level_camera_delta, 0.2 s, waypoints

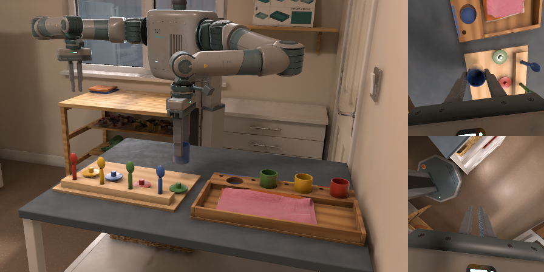R -528 316 1600, 0 100 -1, -89 0 -46, 16. L -58 400 1112, 0 100 0, -28 0 -96, 50. Base. Camera 505, 1 30 95, 100 -3 0

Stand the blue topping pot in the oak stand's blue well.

R500500500500500500500 L555497484500497500497 B500500500
